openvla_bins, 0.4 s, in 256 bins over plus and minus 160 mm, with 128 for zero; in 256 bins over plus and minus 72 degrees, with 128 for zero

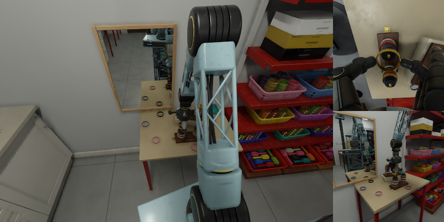R 112 102 1026, 0 70 71, 0 -71 70, 53, tips 0 -39 164, 30 103 173, 0 37 166, -30 105 173. Base. Camera 955, 0 -71 -71

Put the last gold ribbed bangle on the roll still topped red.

128 145 146 128 128 128 64 128 127 129 128 128 128 128 131 129 128 127 128 128 128 128
